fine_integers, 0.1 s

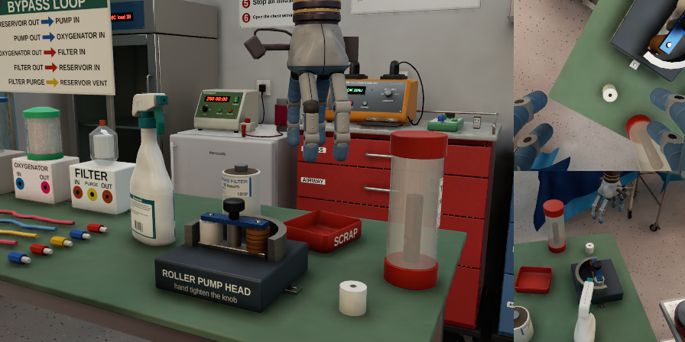R 578 -390 255, 0 -1 -100, 84 54 0, 99, tips 18 -58 147, 18 57 147, -18 57 147, -18 -57 147. Base. Camera -42 -623 352, 87 45 -20, 46 -89 0
57827,-38977,25465,14957,27535,-81,9905,1843,-5786,14697,1842,5718,14706,-1842,5719,14705,-1842,-5725,14703,0,0,0

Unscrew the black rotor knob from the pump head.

60424,-33739,25126,20672,23607,85,8457,1842,-5250,14697,1842,4610,14706,-1842,4610,14706,-1842,-4616,14704,-3,2,1
